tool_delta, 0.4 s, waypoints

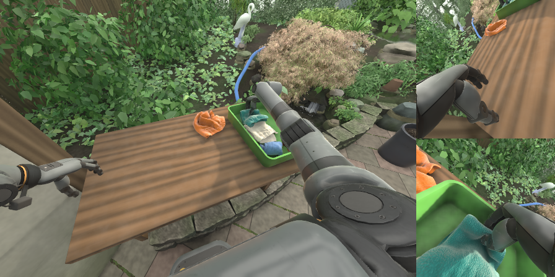R 263 531 726, 1 100 -2, -34 2 94, 3, tips 13 39 122, 24 57 124, 6 60 126, -13 53 121. L -424 457 218, 0 100 1, -35 0 -93, 69, tips 16 -4 124, 27 -90 125, 6 -90 125, -16 -90 121. Base. Camera 581, 0 73 68, 100 0 0

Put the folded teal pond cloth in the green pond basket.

R500503501497500500497t507522491i499486494m500490496r500499500 L500500500500500500501t500500500i500500500m500500500r500500500 B500500500
